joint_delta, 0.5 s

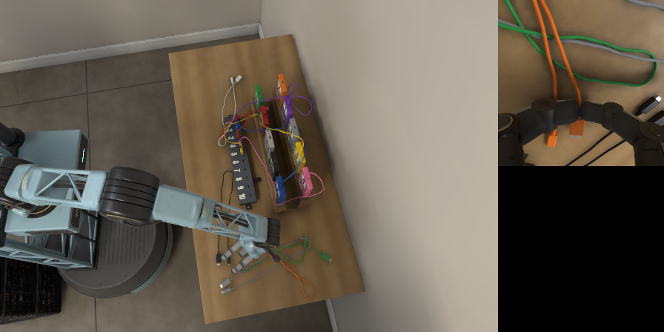R joints 18 56 7 85 -9 51 134, 754 -167 22, -18 3 -98, -77 -62 12, 0, tips 0 -14 158, 30 110 168, 0 7 161, -30 112 167. Torso joints 513. Base. Camera 737 -374 1420, 2 35 -94, 100 -6 0

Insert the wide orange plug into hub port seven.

R484503493478479546519501t500503499i500493504m500494497r500493505 B500500500
